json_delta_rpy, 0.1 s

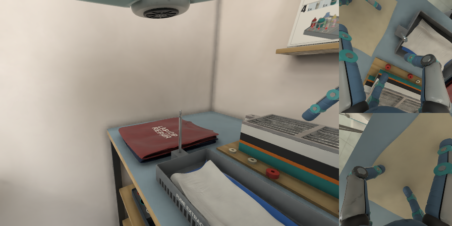R 264 -189 32, 0 0 -100, 90 -43 0, 52, tips 0 -34 123, 91 0 113, 0 31 123, -91 0 112. L 415 -37 197, -1 0 -100, -80 60 0, 47, tips 0 30 123, 95 0 110, 0 -30 123, -91 0 112. Base. Head 39 15. Camera 150 59 271, 75 61 -26, 63 -78 0

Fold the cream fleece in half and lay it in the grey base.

{"right": {"position": {"x": 5.8, "y": -13.2, "z": 3.1}, "rotation": {"roll": 0.2, "pitch": 0.1, "yaw": -2.1}, "grip": 0.39, "ring": {"ring_x": -2.6, "ring_y": 0.0, "ring_z": -1.8}}, "left": {"position": {"x": -3.5, "y": -10.8, "z": -4.5}, "grip": 0.38, "ring": {"ring_x": -3.0, "ring_y": 0.0, "ring_z": -2.1}}}
